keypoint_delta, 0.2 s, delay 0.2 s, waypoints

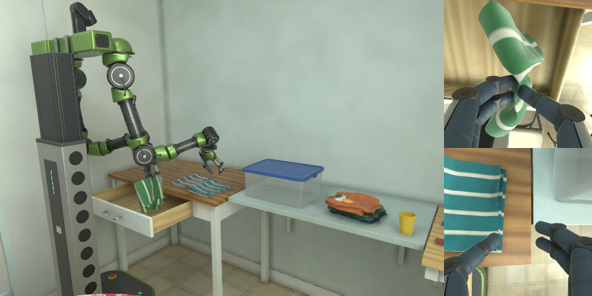R -45 480 1719, 35 90 24, 82 -18 -54, 45, tips 0 -32 145, 12 30 147, -12 31 147. L -398 509 1716, -1 100 1, 78 1 -62, 1, tips 0 7 141, 12 -11 145, -12 -10 145. Base. Camera 1400, 0 20 98, 100 2 0

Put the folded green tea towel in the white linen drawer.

R500500500496501503504499498t500501500i500499500m500499500 L529525480499500503505500497t500483491i500517492m500514493 B501500500
